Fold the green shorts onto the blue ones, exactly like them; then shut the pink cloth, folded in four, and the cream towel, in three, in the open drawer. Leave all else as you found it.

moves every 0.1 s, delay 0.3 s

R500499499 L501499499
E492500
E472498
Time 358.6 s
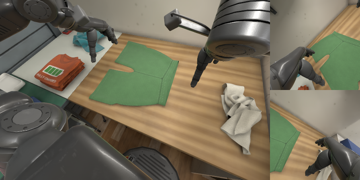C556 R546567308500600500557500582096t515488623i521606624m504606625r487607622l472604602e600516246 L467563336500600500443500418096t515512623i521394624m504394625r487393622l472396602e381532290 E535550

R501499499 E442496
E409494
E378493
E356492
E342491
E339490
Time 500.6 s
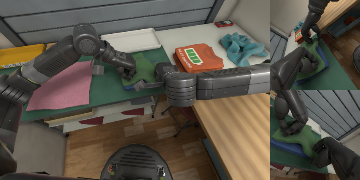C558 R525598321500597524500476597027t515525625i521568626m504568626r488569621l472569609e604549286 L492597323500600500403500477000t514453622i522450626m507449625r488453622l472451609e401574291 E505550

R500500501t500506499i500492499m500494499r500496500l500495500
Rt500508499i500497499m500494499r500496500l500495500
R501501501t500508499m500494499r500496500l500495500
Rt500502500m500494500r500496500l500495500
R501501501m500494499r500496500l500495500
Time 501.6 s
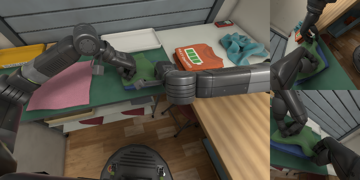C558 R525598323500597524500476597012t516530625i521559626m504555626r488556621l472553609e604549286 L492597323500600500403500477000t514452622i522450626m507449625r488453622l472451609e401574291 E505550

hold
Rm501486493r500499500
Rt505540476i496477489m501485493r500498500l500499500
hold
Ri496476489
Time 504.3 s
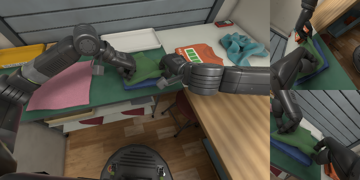C558 R531594328492595529476470592002t519540623i521558626m509555627r488548621l472551609e618546273 L492597323500600500403500477000t512450621i521453624m503450625r488453622l472451609e401574291 E505550

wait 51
Lt508468478
hold
hold
hold
hold
hold
hold
hold
hold
hold
hold
hold
hold
hold
hold
hold
hold
hold
hold
hold
hold
hold
hold
hold
hold
hold
hold
hold
hold
hold
hold
hold
hold
hold
hold
hold
hold
hold
hold
hold
hold
R499499499 L499500498
R499500500500499501500
R498501501501498501500 L497500497
R497501501502497501500 L496500496
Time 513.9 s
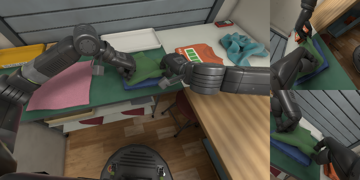C558 R531594328492595530475469592002t519539623i521558626m509555627r488548621l472551609e618546272 L492597323500600500403500477000t512447620i521454624m502450625r488453622l472451609e401574291 E505550

R496502501502497500500 L496501495
R495502501502497501500 L496501495500500499500
R496502501
R497501500501499500500 L498500498
hold
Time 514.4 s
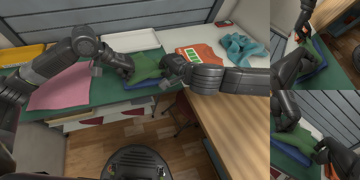C558 R530595329490594531472467590002t519539623i521558626m509555627r488548621l472551609e618547272 L490598322500600500403500477000t512447620i521454624m502450625r488453622l472451609e399574290 E505550

L498500499
hold
hold
hold
hold
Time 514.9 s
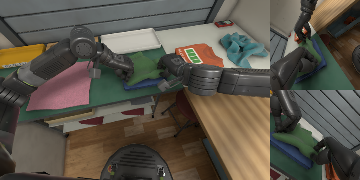C558 R529595330489594532471466589002t519540623i521558626m509555627r488548621l472551609e618548273 L490598321500600500403500477000t513447620i521454624m502450625r488453622l472451609e398574289 E505550

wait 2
Rt502536479i499478489m496486492r499503501l499502500 Lt508470479
Rt499515493i500494496m496499497r499509501l496512502
R500499499499500500500t497487501i500513500m498516500r500521501l498521501
R500499498497500500500t497476502i500518500m500521500r500522500l501522500
R500499497496500499500t497472502i500519500m500521499r501515499l502515499 Lt508471480
R500498496496500498500t498483500i500510499m499510499r500510499l501509499
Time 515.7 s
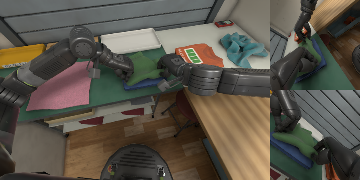C558 R529595329489594531471467590013t517536623i521565625m505564626r487563623l470566611e618548273 L489598321500600500403500477000t513445619i521455624m502450625r488453622l472451609e398574289 E505550

R500498496496500498500t499495500i500502500r500506499l501505499
R501499496496500499500t500501500i500499500m500499500e499491501
R501499496496500499500r500502500
R501499496496499498500
R500498496496499498500
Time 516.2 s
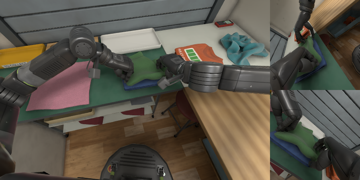C558 R529595328491596525470473592048t515515625i521578625m504578625r487577621l472579609e618545273 L490598321500600500403500477000t513445619i521455624m502450625r488453622l472451609e398574289 E505550

R500499496496500498500
R500499496495500499500
R500499496495500499500
R501498496496500499500
R501499497497500499500
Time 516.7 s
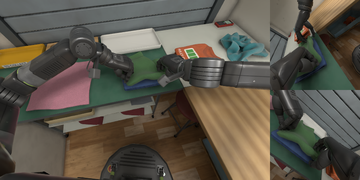C558 R530595326494598517469481593046t515516625i521578625m504577625r487578621l472579609e617542274 L489598321500600500403500477000t513445619i521455624m502450625r488453622l472451609e398574289 E505550

R500499498498500499500
R500499498
hold
hold
hold
